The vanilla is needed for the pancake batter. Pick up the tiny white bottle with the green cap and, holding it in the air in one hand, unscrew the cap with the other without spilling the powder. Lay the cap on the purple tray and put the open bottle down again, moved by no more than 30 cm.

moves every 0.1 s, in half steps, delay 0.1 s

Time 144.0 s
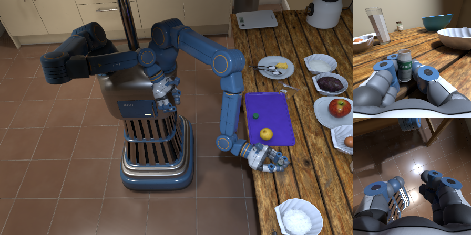C550 R480719454540585466452488413028t500474616i515524617m485525618e384662453 L576752396583507444444505417004t500503616i512476624m485476624e534683468

Lt500498499i500493501m500493501
L500508502t500522508i501483501m500481501
Lt500547507i502469497m499468496
Lt500564499i502461492m498466494
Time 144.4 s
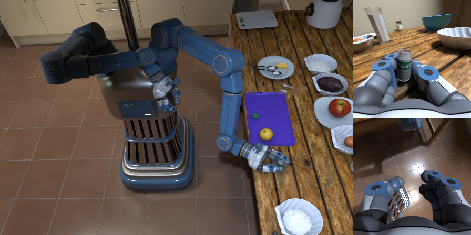C550 R480719454540585466452488413028t500474616i515524617m485525618e384662453 L576752396583507444444505417015t500507617i513469625m486468625e534683468

Li502469492m498470492
Lm498480493
Lt500515494i500489496m498486494
Lm498490495
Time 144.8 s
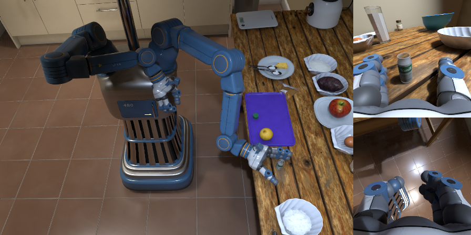C550 R480719454540585466452488413028t500474616i515524617m485525618e384662453 L576752396583508444444505417111t500567618i515434619m486434619e534682468

Li500497499m498493496
Lm498495497
hold
Lm499498500
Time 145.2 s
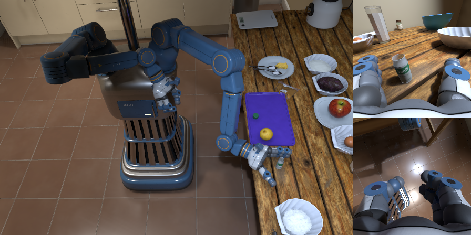C550 R480719454540585466452488413028t500474616i515524617m485525618e384662453 L576752396583508444444505417114t500571616i515430617m485427616e534682468

Lm499500501
hold
Lm499504502
Lm499504502
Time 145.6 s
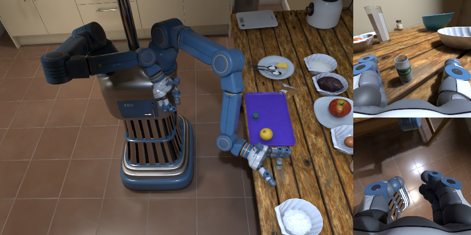C550 R480719454540585466452488413028t500474616i515524617m485525618e384662453 L576752396583508445444505417114t500572616i515429617m485424615e534682468

Lm499504502
Lm499502501
Lm499503501
hold
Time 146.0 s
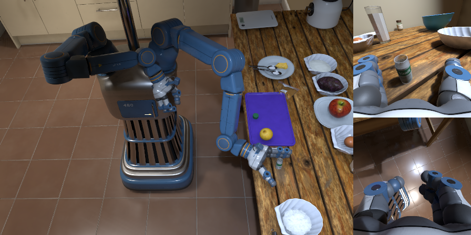C550 R480719454540585466452488413028t500474616i515524617m485525618e384662453 L576752396583508445444505417114t500572616i515429617m485427617e534682468

Lm498503501
Lm498502500
hold
hold
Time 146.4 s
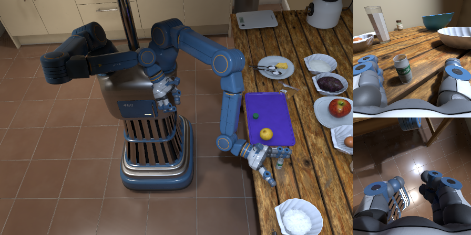C550 R480719454540585466452488413028t500474616i515524617m485525618e384662453 L576752396583508445444505417114t500572616i515429617m485431618e534682468

hold
hold
hold
hold
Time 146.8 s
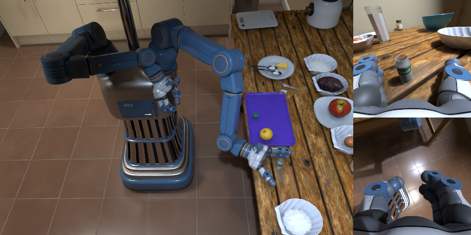C550 R480719454540585466452488413028t500474616i515524617m485525618e384662453 L576752396583508445444505417114t500572616i515429617m485431617e534682468

hold
hold
Lm498499501
hold
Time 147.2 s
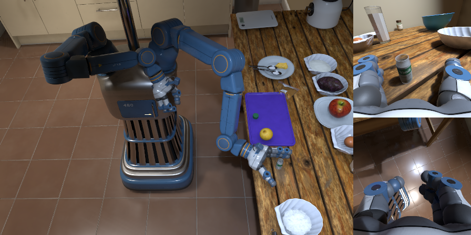C550 R480719454540585466452488413028t500474616i515524617m485525618e384662453 L576752396583508444444505417114t500572616i515429617m485431617e534682468

Lm498499500
hold
hold
Lm498501500
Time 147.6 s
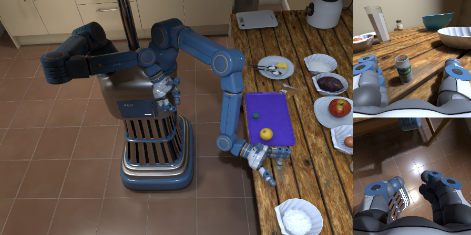C550 R480719454540585466452488413028t500474616i515524617m485525618e384662453 L576752396583508445444505417114t500572616i515429617m485430618e534682468

Lm498501500
Lm498500499
Lm498496497
Lm498499498
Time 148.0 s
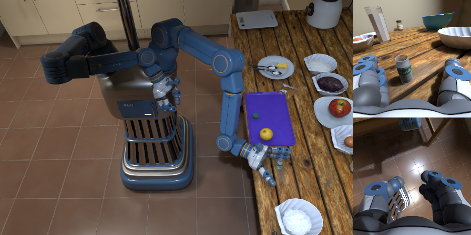C550 R480719454540585466452488413028t500474616i515524617m485525618e384662453 L576752397583508445444505417114t500572616i515429617m485432619e534682468

Lm498494495
Lm498498497
Lm498495495
Lm498494494
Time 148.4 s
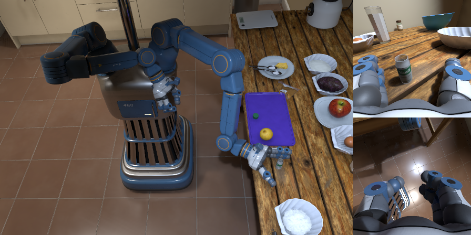C550 R480719454540585466452488413028t500474616i515524617m485525618e384662453 L576752396583508445444505417114t500572616i515429617m485431618e534682468

L498498502
L492486507m499495497
L483468511m499497499
L475452516m501500502
